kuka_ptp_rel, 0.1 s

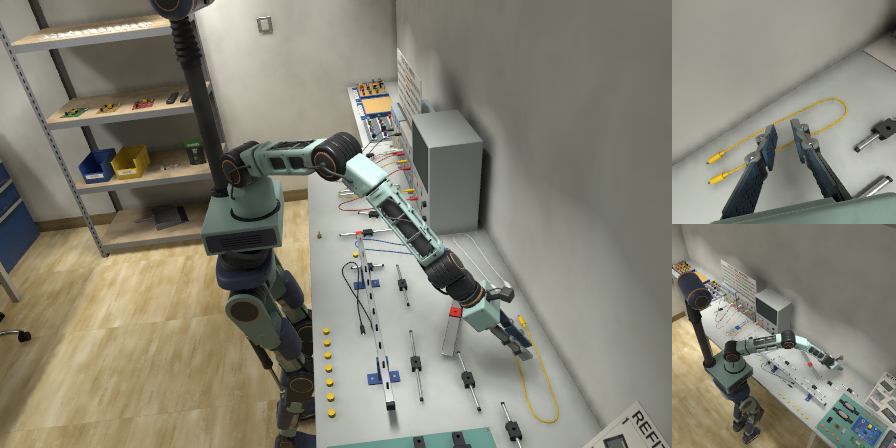R joints 43 68 2 66 61 16 -78, 663 -479 86, 62 -22 -76, -34 -94 -1, 26. Torso joints 442. Base. Camera 264 -1248 994, 0 84 -55, 99 -7 -10

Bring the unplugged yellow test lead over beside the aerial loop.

PTP_REL {A1 -0.16, A2 0.30, A3 -0.36, A4 -0.49, A5 -0.12, A6 0.33, A7 0.41}
SET_base({forward 1.3, left -16.3, turn_left 0.04})
